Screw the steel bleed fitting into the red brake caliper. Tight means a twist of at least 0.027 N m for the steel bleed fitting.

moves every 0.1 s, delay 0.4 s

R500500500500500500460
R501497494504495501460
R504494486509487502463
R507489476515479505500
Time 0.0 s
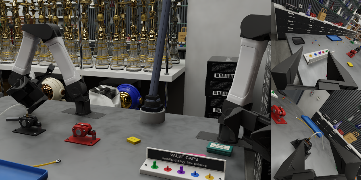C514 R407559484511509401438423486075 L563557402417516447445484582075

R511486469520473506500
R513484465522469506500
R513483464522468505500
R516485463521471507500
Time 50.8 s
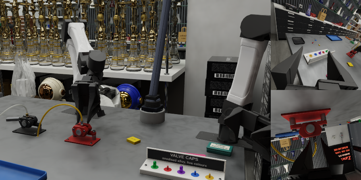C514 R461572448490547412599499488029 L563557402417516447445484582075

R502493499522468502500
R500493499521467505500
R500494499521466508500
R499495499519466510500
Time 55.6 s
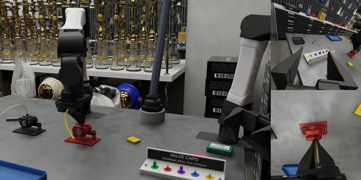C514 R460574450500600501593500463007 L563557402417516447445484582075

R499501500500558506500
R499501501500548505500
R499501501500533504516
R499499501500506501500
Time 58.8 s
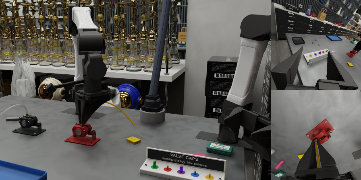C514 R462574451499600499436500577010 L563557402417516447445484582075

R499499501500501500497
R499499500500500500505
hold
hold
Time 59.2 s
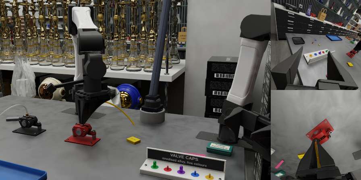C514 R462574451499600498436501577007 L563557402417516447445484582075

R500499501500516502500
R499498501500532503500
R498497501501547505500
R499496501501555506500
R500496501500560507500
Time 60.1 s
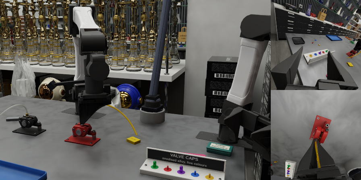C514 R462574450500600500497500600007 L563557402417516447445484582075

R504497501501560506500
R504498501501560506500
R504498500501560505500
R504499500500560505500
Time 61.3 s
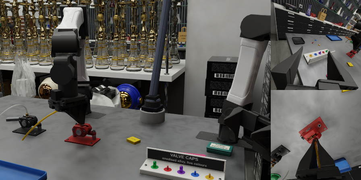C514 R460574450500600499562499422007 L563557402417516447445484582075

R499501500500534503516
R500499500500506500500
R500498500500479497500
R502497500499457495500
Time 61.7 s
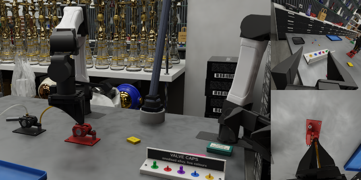C514 R460574451500600498486498401007 L563557402417516447445484582075

R501497500499446494500
R500497500499441493500
R499498500500440493500
R500498500500439494500
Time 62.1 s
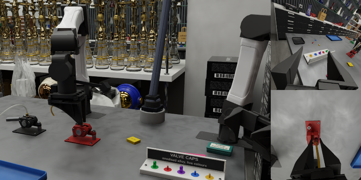C514 R460574451501600498488499401023 L563557402417516447445484582075

R500499500499439494500
R500499500499439493500
R498500500500440493500
R498500500500440494500
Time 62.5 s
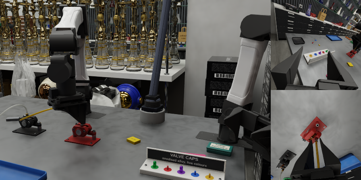C514 R460574450501600500562499422023 L563557402417516447445484582075

R498501500499439494500
R499502499500439494500
R498502500500440494500
R498501500500440494500
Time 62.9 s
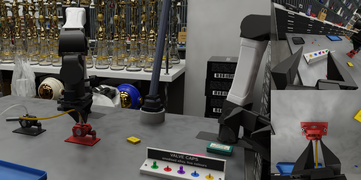C514 R460574450501600501600499494023 L563557402417516447445484582075

R497501500500439493500
R498501499500440493500
R498502500500440493500
R499502500500439493500
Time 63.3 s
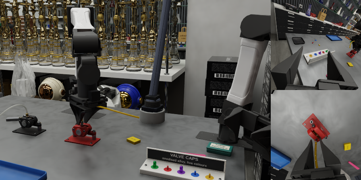C514 R461574450499600502571499570023 L563557402417516447445484582075

R500503500500442493495
R501502500500451494500
R502502500500464495495
R502501500500479497500
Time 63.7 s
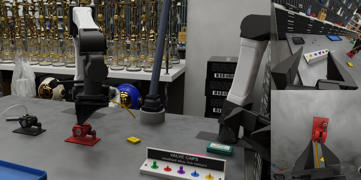C514 R460574450499600500496499600023 L563557402417516447445484582075

R501500501500492499496
hold
R499500501500500499497
hold
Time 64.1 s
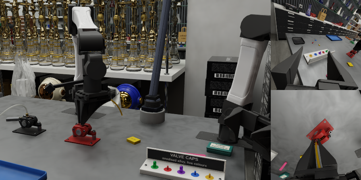C514 R461574450499600499439500579013 L563557402417516447445484582075

hold
R500499501
hold
hold
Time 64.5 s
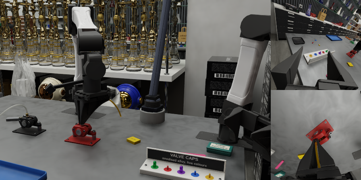C514 R461574450499600499436500577007 L563557402417516447445484582075

hold
R500498501499515502500
R501498501499532504500
R500497502500548505500
R501496502500555506500
R501496502500559507500
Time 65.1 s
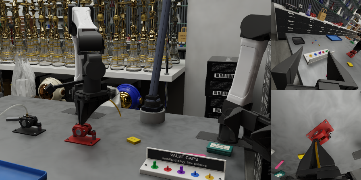C514 R461574450499600499437500577007 L563557402417516447445484582075

R502496501500560506500
R504496501500560506500
R505496501500560506500
R505497501500560506500
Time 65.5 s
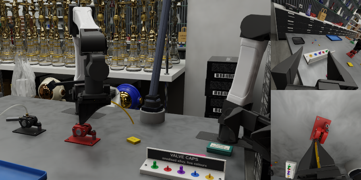C514 R461574450499600500498500600007 L563557402417516447445484582075

R506497500500560505500
R505498500500561505500
R505498499500561506500
R504499499500561506500
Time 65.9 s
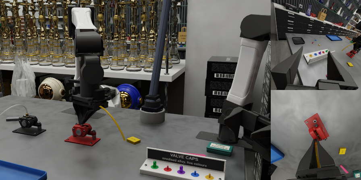C514 R461574450499600501572500569007 L563557402417516447445484582075

R504499499500560505500
R504500499500561505500
R503500499500560506500
R502500499500561506500
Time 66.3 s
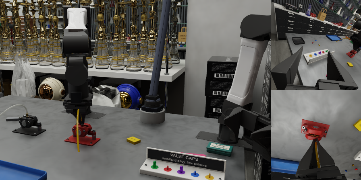C514 R460574450500600501600500493007 L563557402417516447445484582075

R501501500500560506500
R500501500501560506500
R500501500501559506500
R500501501501550505500
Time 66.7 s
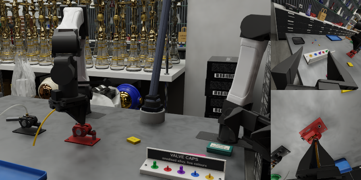C514 R460574450501600500562500421007 L563557402417516447445484582075

R499501501500538504500
R499500501500521502500
R499499501500510501500
hold
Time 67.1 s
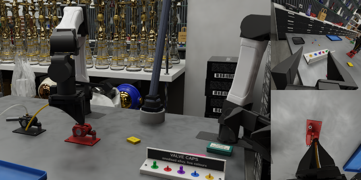C514 R460574451500600498487499401007 L563557402417516447445484582075

hold
R501498500501486498516
R502497499501470496500
R503496499501455494500
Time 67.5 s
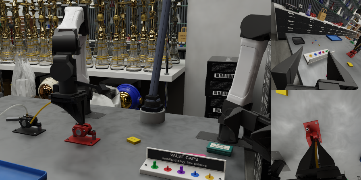C514 R460574451500600498462498407007 L563557402417516447445484582075

R502497500500447493500
R500498500499442492500
R499499500499442493500
R499499500498441493500
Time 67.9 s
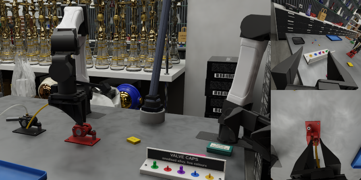C514 R460574451501600499487499401023 L563557402417516447445484582075

R500499500499441493500
R499499501499441493500
R499500500499443494495
R499500500499453495500
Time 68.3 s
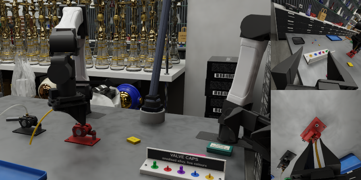C514 R460574450501600500561500421023 L563557402417516447445484582075

R500500499499465496495
R500500498500480498500
R500501498500492500496
R501501499500498500500
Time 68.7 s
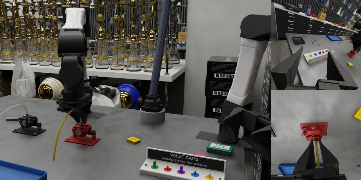C514 R460574450501600501599499488018 L563557402417516447445484582075

R502501499500499499497
hold
R501501499
hold
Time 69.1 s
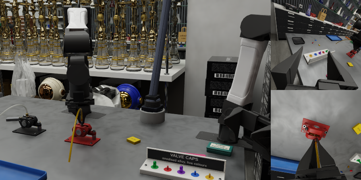C514 R460574450500600501599500512008 L563557402417516447445484582075

hold
hold
hold
hold
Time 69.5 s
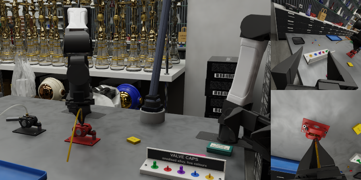C514 R460574450500600501599500512006 L563557402417516447445484582075

R502501499500514501500
R502501499500530503500
R504501499500545504500
R504502499500554505500
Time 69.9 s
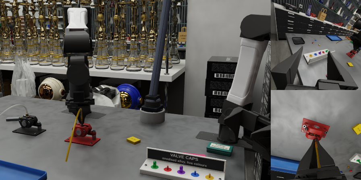C514 R460574450500600501599500512006 L563557402417516447445484582075

R504502499501559506500
R503502499501560506500
R502503498501560506500
R502503499501560506500
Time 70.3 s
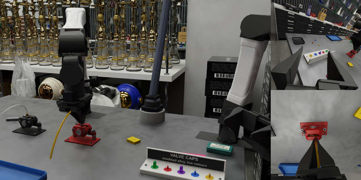C514 R460574450500600501595500470007 L563557402417516447445484582075

R501504499501560507500
R500504499501558507500
R499504499501548506500
R499503500501536504500
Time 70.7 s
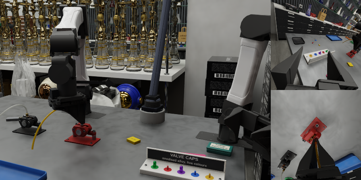C514 R460574450501600501544500410007 L563557402417516447445484582075

R498502500501522502500
hold
hold
hold
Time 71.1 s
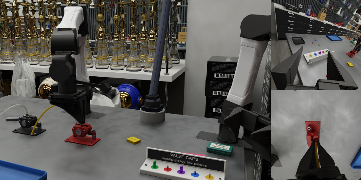C514 R460574451500600500475500403007 L563557402417516447445484582075

hold
hold
hold
R500501500500502501516
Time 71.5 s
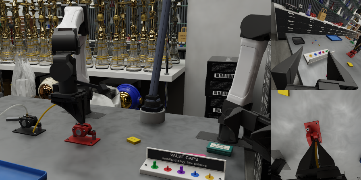C514 R460574451501600500463500407007 L563557402417516447445484582075

hold
hold
R499501500
R500498500500499500537
R504488500497495499500
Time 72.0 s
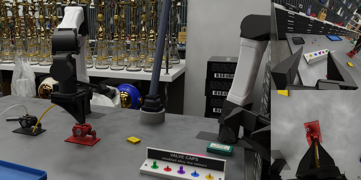C514 R460574451501600500462500407018 L563557402417516447445484582075

R505476499493491499500
R509465499488484499500
R512461500485478500500
R515461502483474501500
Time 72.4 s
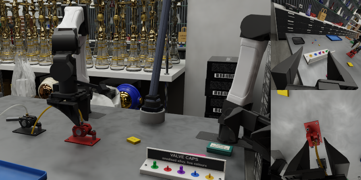C514 R460574451501600500463500407057 L563557402417516447445484582075

R515463503483473502500
R515463503483473502500
R514464501483474502500
R511470501485478502500
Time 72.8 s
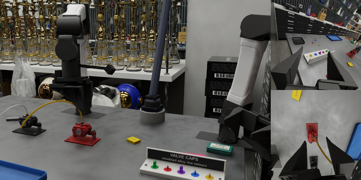C514 R465560450502599484486485402060 L563557402417516447445484582075

R508478501489483503500
R504488500494491502500
hold
hold
